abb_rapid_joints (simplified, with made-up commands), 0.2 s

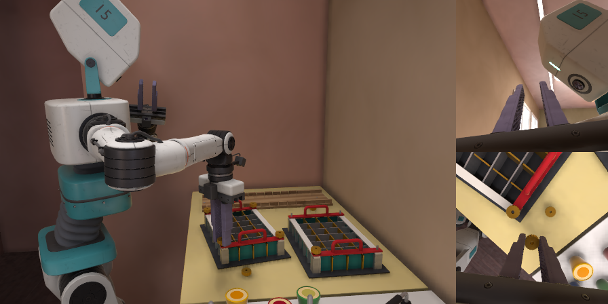R joints 89 99 -93 132 -92 87 22, 281 -403 931, -1 0 -100, 20 -98 0, 25. L joints 14 11 -31 139 -49 32 -51, 233 -27 1330, -14 -65 75, -92 36 14, 30. Torso joints 381. Base. Camera -130 -1144 1347, 50 84 -21, 86 -51 -3
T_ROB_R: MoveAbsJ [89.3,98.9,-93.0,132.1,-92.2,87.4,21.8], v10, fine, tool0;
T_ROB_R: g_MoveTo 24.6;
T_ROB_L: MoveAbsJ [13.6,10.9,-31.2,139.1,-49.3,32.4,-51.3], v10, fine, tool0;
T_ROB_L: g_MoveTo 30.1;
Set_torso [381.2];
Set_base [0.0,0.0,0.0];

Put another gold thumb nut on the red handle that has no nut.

T_ROB_R: MoveAbsJ [89.6,88.6,-90.3,125.2,-90.2,89.7,19.7], v300, fine, tool0;
T_ROB_R: g_MoveTo 0.0;
T_ROB_L: MoveAbsJ [13.5,10.9,-31.2,139.1,-49.3,32.5,-51.3], v10, fine, tool0;
Set_base [0.1,0.2,0.0];
